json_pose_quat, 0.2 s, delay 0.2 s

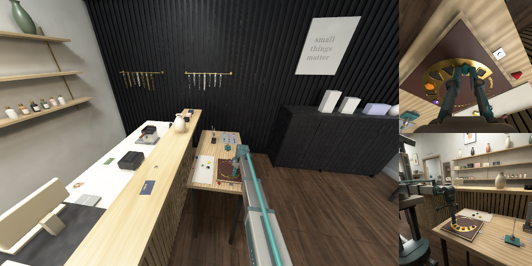R 804 35 44, 5 7 -100, -78 63 0, 16. Camera 44 184 795, 86 14 -49, 16 -99 0
{"arm": {"position": [0.804, 0.035, 0.044], "rotation": [0.039, -0.431, 0.901, 0.019], "gripper": 0.016}}

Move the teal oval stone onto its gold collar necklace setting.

{"arm": {"position": [0.804, 0.035, 0.042], "rotation": [0.038, -0.431, 0.901, 0.019], "gripper": 0.026}}
